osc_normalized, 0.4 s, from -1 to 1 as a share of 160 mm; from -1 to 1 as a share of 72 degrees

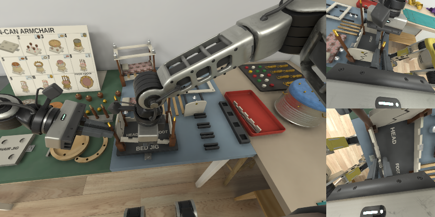R 324 22 61, 0 13 -99, 100 -1 0, 14. L 325 119 130, -1 -87 -50, -100 1 0, 8. Base. Head -6 49. Camera 118 -9 444, 66 -7 -75, -11 -99 0

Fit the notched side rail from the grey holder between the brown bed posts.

[-0.006, -0.003, 0.036, 0.123, 0.002, 0.000, 0.75, 0.000, 0.000, 0.000, 0.000, 0.000, 0.000, 1.00, 0.000, 0.000, 0.000, 0.000, 0.000]
